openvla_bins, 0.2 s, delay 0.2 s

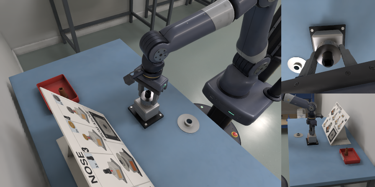R 27 14 653, -5 64 76, -77 -52 38, 54. Camera 612, 6 -64 -76

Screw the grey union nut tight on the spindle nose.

128 128 128 123 181 191 96
